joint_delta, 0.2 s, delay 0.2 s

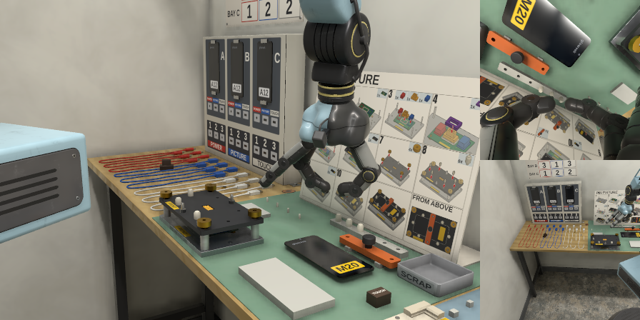R joints 34 38 17 115 -12 20 -103, 662 -197 90, 18 4 -98, -4 100 3, 14, tips 0 -19 158, 30 125 157, 0 18 160, -30 125 157. Torso joints 515. Base. Camera -136 -481 350, 83 51 -23, 52 -85 0

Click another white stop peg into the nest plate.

R503562482426497516509501t500500500i500499500m500500500r500500500
